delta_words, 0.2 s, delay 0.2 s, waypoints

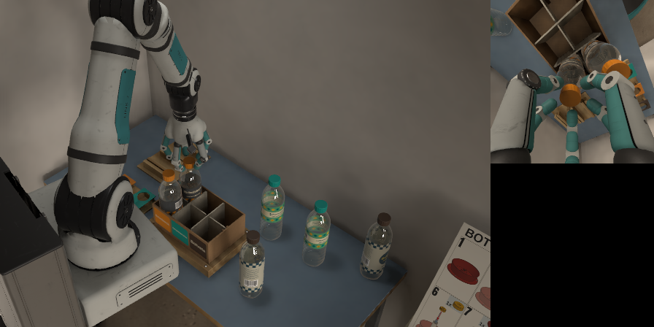R -128 1075 1203, 1 100 1, -75 0 66, 47, tips 0 -33 146, 30 -10 146, 18 25 146, -18 25 146, -31 -10 146. Base. Camera 1294, 2 67 74, 100 -2 0

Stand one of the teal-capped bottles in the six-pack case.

R right 30 up 50 near 10 tipaway 0 open 2t500500501i502499500m500501500r499501500l499500500 B500500500
